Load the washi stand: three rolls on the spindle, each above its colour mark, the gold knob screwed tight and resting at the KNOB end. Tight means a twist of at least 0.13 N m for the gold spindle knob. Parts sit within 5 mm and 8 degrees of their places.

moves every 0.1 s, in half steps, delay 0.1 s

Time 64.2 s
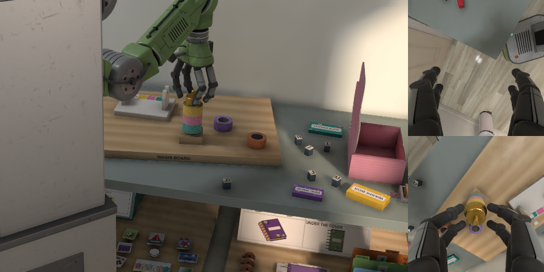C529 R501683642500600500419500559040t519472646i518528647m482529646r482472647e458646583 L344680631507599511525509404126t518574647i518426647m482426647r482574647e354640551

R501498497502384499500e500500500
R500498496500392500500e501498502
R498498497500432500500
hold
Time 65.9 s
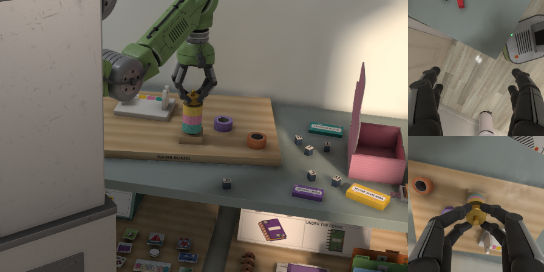C529 R501684642500600500402500479012t520486645i518515645m482515645r482485646e458647583 L344680631507599511525509404126t518574647i518426647m482426647r482574647e354640551

Ri500465479m500466480
hold
R499504498500504500500
R499518498500514500500
R500526496500538500500
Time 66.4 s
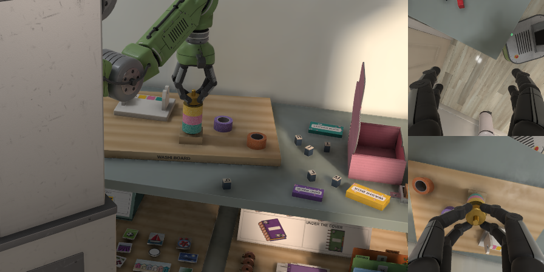C529 R501684642500600500402500481012t520487645i518515645m482514645r482485646e458647583 L344680631507599511525509404126t518574647i518426647m482426647r482574647e354640551

R500530496500574500500
R501530497498600501500
R501532497498608504500
R501534497498608504500
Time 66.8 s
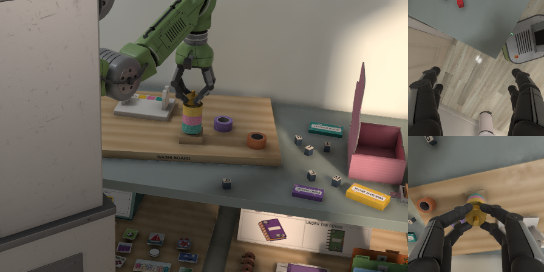C529 R501684642501600501407500537011t520487644i518515645m482514644r482485645e457644583 L344680630507599512525509404126t518574647i518426647m482426647r482574647e354640551

R500536496499610503500
R500536496498610501500
R500536496498610504500
R501538497498608504500
